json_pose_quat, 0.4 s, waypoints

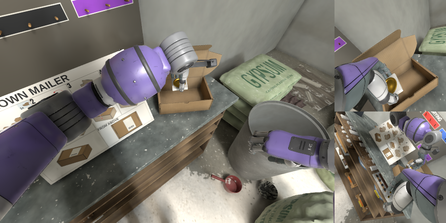R 288 -275 144, 24 -7 -97, 52 85 7, 33, tips 15 23 124, 21 71 125, 4 71 125, -12 71 121. L 558 -64 167, 2 -7 -100, -100 -1 -2, 51, tips 15 -16 124, 21 -82 125, 4 -82 125, -13 -82 122. Base. Head -2 54. Camera 146 -2 557, 58 -2 -81, -3 -100 0
{"right": {"position": [0.288, -0.275, 0.144], "rotation": [0.126, 0.275, 0.953, -0.002], "gripper": 0.033, "thumb": [0.015, 0.023, 0.124], "index": [0.021, 0.071, 0.125], "middle": [0.004, 0.071, 0.125], "ring": [-0.012, 0.071, 0.121]}, "left": {"position": [0.558, -0.064, 0.167], "rotation": [0.016, 0.709, -0.705, 0.033], "gripper": 0.051, "thumb": [0.015, -0.016, 0.124], "index": [0.021, -0.082, 0.125], "middle": [0.004, -0.082, 0.125], "ring": [-0.013, -0.082, 0.122]}, "base": [0.000, 0.000, 0.000], "head": [-0.029, 0.947]}

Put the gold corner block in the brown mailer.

{"right": {"position": [0.288, -0.275, 0.145], "rotation": [0.125, 0.275, 0.953, -0.002], "ring": [-0.012, 0.072, 0.121]}, "left": {"position": [0.611, -0.095, 0.104], "rotation": [-0.006, 0.738, -0.674, 0.007], "gripper": 0.037, "thumb": [0.016, -0.033, 0.121], "index": [0.021, -0.073, 0.125], "middle": [0.004, -0.076, 0.124], "ring": [-0.012, -0.080, 0.121]}}
